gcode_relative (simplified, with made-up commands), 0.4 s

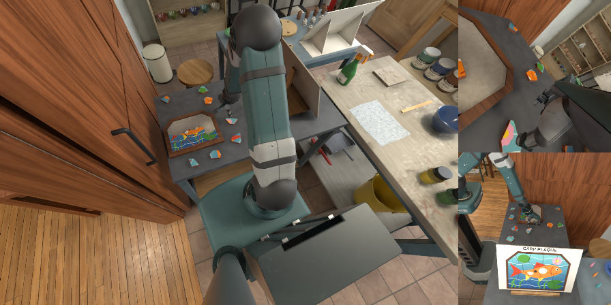R 562 -81 64, -11 -14 -98, 99 4 -11, 43, tips 15 6 124, 15 87 125, 6 43 74. Base. Camera -3 149 817, 40 -17 -90, -40 -92 0

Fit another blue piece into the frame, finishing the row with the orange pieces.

G91 G1 X18.9 Y-90.5 Z-0.6 A-11.8 B-3.0 C7.0 S43.5
